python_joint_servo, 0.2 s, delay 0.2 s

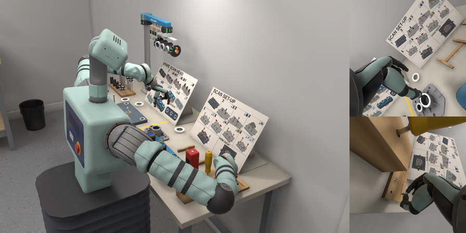R joints 46 60 -60 105 46 -45 12, 531 -211 851, 44 -25 -86, 50 87 0, 0, tips 14 29 90, 15 48 91, 6 36 58. L joints 48 92 -39 130 87 -75 75, 442 300 1032, -1 0 -100, -100 9 1, 40, tips 13 -3 105, 13 -75 105, 6 -37 62. Torso joints 271. Base. Camera -282 -1057 1746, 45 77 -46, 86 -50 1
right.servo_j([0.797, 1.047, -1.041, 1.840, 0.795, -0.793, 0.216])
right.gripper.move(0.000)
right.move_thumb(0.014, 0.029, 0.090)
right.move_index(0.015, 0.048, 0.091)
right.move_middle(0.006, 0.036, 0.058)
left.servo_j([0.834, 1.603, -0.681, 2.262, 1.510, -1.306, 1.312])
left.gripper.move(0.040)
left.move_thumb(0.013, -0.003, 0.105)
left.move_index(0.013, -0.075, 0.105)
left.move_middle(0.006, -0.037, 0.062)
torso.move(0.271)
base.move(0.000, 0.000, 0.000)

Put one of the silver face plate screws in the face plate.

right.servo_j([0.935, 1.170, -1.011, 1.979, 1.024, -0.926, 0.245])
right.gripper.move(0.001)
right.move_thumb(0.015, 0.031, 0.090)
right.move_index(0.015, 0.046, 0.091)
right.move_middle(0.005, 0.037, 0.058)
left.move_thumb(0.013, -0.004, 0.105)
